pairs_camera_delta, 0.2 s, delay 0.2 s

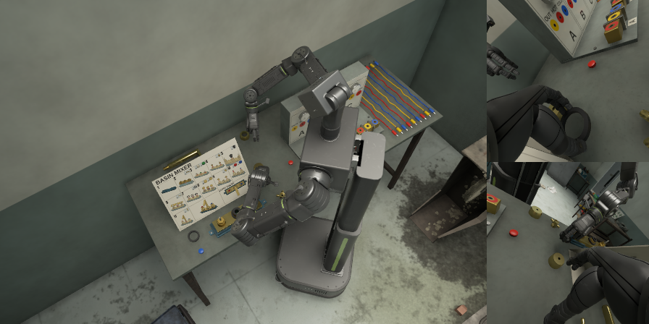R 64 -149 1909, 8 52 85, 1 85 -52, 81, tips 12 -7 104, 20 86 105, 5 86 105, -9 34 55, -18 33 50. L 107 82 1856, 7 52 85, -16 85 -50, 49, tips 13 -6 104, 20 -67 105, 5 -68 105, -8 -34 48, -18 -34 43. Base. Camera 1692, -8 -52 -85

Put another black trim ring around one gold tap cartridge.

R: position x=+0 y=+0 z=+0 rotation rx=+0.1 ry=+0.0 rz=+0.0 grip=-1 thumb thumb_x=+0 thumb_y=+0 thumb_z=+0 index index_x=+0 index_y=+0 index_z=+0 middle middle_x=+0 middle_y=+0 middle_z=+0 ring ring_x=+0 ring_y=+0 ring_z=+0 little little_x=+1 little_y=+0 little_z=+0 | L: position x=-41 y=+25 z=-96 rotation rx=-0.1 ry=+1.6 rz=+2.1 grip=-15 thumb thumb_x=+0 thumb_y=-19 thumb_z=-2 index index_x=-1 index_y=+9 index_z=-1 middle middle_x=+0 middle_y=+10 middle_z=-2 ring ring_x=-1 ring_y=-1 ring_z=-1 little little_x=+0 little_y=-1 little_z=+0 | base forward=+0 left=+0 turn_left=+0.0
